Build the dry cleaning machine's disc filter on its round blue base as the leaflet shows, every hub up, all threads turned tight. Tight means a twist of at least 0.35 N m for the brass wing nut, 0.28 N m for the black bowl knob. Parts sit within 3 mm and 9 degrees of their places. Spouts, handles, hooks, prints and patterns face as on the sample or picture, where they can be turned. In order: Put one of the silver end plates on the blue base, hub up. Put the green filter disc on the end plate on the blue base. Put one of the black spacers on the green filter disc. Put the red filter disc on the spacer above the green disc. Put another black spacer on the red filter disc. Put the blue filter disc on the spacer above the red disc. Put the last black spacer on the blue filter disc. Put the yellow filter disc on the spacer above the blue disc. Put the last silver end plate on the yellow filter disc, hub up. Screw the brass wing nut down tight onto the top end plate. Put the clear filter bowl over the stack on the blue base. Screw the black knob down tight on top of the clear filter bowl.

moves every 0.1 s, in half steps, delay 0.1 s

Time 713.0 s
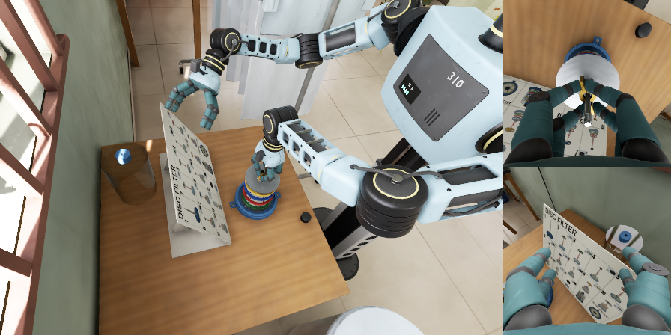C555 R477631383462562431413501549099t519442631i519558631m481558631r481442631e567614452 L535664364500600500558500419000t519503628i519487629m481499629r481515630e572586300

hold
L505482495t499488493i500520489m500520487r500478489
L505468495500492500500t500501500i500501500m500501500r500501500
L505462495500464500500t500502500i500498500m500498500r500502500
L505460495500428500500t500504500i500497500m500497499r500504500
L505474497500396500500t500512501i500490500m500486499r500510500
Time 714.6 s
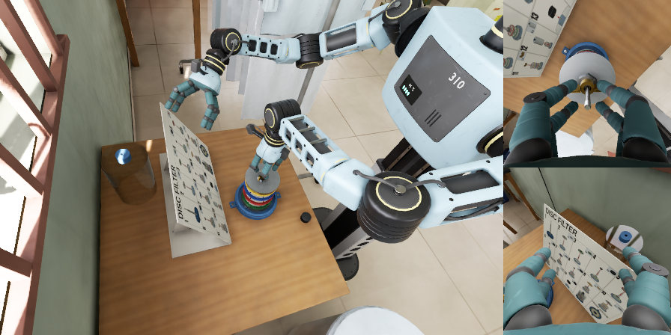C555 R478631383462562431413501549099t519442631i519558631m481558631r481442631e567614452 L535659363500600500556500583026t518521631i519479631m481479631r481521631e573588298

L502498499500366500500
L502498499500366502500
L502500499498366500500
L502506499498376500500
L502512499500390500500
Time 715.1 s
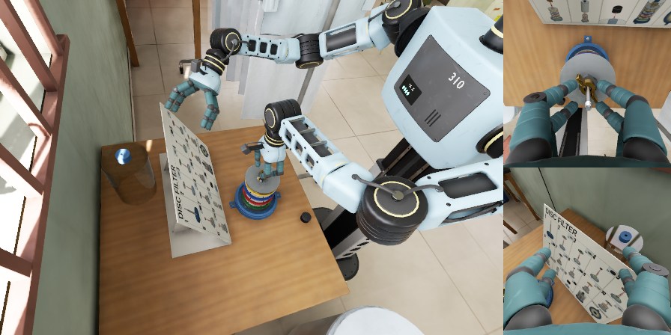C555 R478631383462562431413501549099t519442631i519558631m481558631r481442631e567614452 L535659363500600500460500592026t518521631i519479631m481479631r481521631e574590298

L502524499500426500500
L502530499
L502524499
L502512499500498502500
L505504497
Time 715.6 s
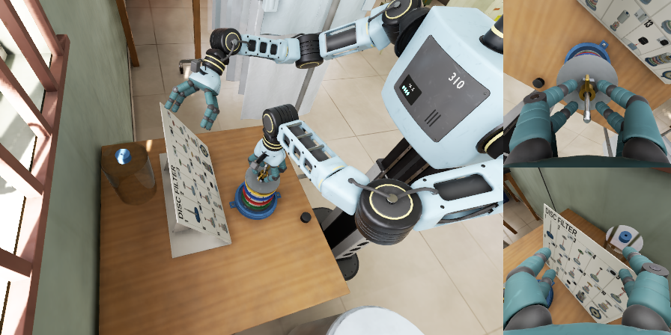C555 R478631383462562431413501549099t519442631i519558631m481558631r481442631e567614452 L535663363500600500421500561026t518521631i519479631m481479631r481521631e575594299

hold
L503500497500500500500
L502498499
Lt500495500i500505500m500505500r500495500
L502498499500504500500
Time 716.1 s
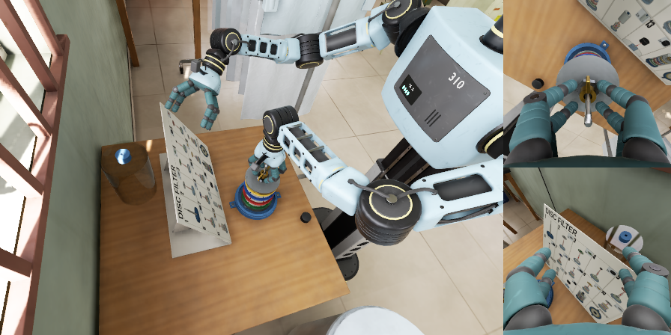C555 R478631383462562431413501549099t519442631i519558631m481558631r481442631e567614452 L535664363500600500420500560026t518521631i519479631m481479631r481521631e575594299

L502498499500508500500t500495500
L502500499500508500500t500495500i500505500m500505500r500495500
L502500499500520500500t500495500i500505500m500505500r500495500
L502500499500538500500t500495500
L502498499502564500500t500495500i500505500m500505500r500495500
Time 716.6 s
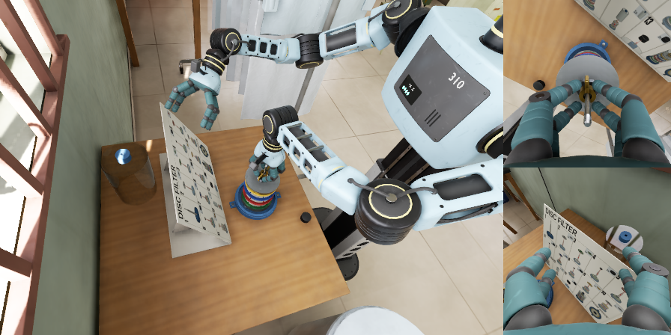C555 R478631383462562431413501549099t519442631i519558631m481558631r481442631e567614452 L535664363500600500424500565012t518514631i519485631m481485631r481514631e575594299

L502498499502592500500t500495500i500505500m500505500r500500501
L502498499502610500500t500495500i500501500r500499500
L505498497500620500500t500495500i500499499m500505500r500500499
L504500499500624500500t500499500i500499499m500505500
L504500499500626500500m500505500
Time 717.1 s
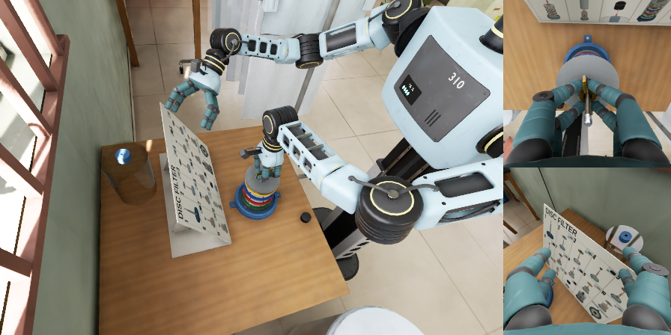C555 R478631383462562431413501549099t519442631i519558631m481558631r481442631e567614452 L535664363500600500479500598004t518507631i519487632m481491631r481515632e574592299

L505500497502626500500t500489494i500520491m500515492r500480491
L505498497502626500500t500478487i500535480m500530479r500465480
L503498497502626500500t500471479i500544467m500538465r500456466
L503498497500626500500i500541468m500537467r500458468
L503498497500626500500
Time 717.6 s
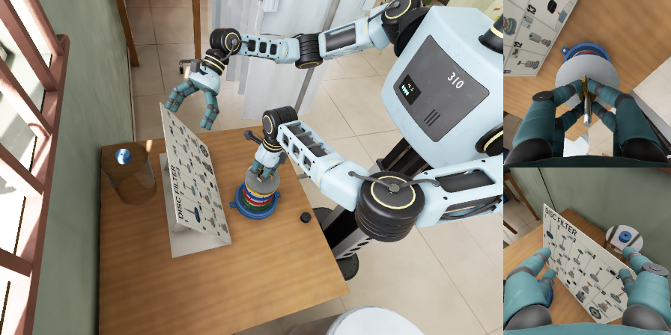C555 R477631383462562431413501549099t519442631i519558631m481558631r481442631e567614452 L535664364500600500566500575000t519505630i519490630m481496630r481511630e573589299

L503498497500624500500
L503496497502622500500
L503496495502618500500
L503496495502610500500
L503498495500596502500
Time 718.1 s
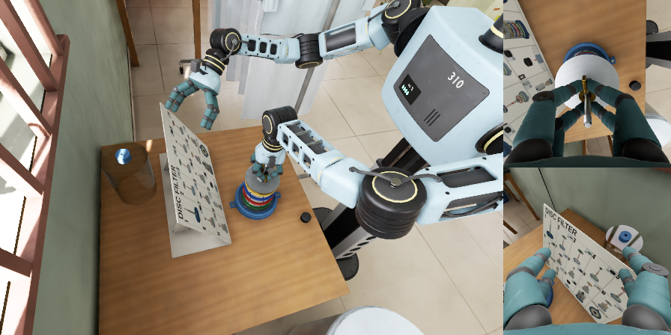C555 R477631383462562431413501549099t519442631i519558631m481558631r481442631e567614452 L535664364501600500600499493000t519505630i519490630m481496630r481511630e573587300

L503498495500584502500
L503496495500576500500
L503496495500570500500
L503496495500562500500
L503496495500548500500
